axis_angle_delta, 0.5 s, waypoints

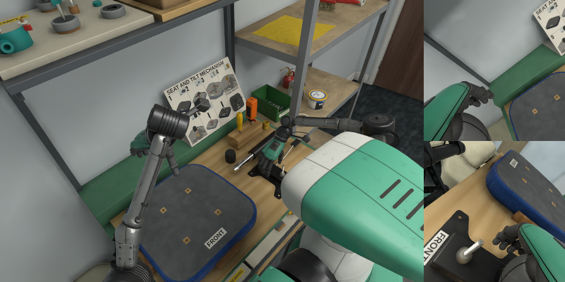R 426 -338 67, -2 -1 -100, 1 100 -1, 78, tips 15 0 125, 21 94 125, 4 93 125, -12 94 122, -28 95 107. L 448 161 515, 0 1 -100, -100 0 0, 96, tips 15 12 123, 21 -106 124, 4 -106 125, -13 -107 122, -28 -104 102. Base. Camera -8 368 1027, 55 -46 -69, -69 -72 -8

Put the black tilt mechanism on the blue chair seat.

right position: -0.1 0.1 -3.0; rotation: -0.05 -0.96 0.26 0.1; gripper: 7.8; thumb: 0.0 0.0 0.0; index: 0.0 0.0 0.0; middle: 0.0 0.0 0.0; ring: 0.0 0.0 0.0; little: 0.0 0.1 0.0
left position: 0.0 0.0 0.0; rotation: 0.07 1.00 -0.03 0.1
base: 0.0 0.0 0.0
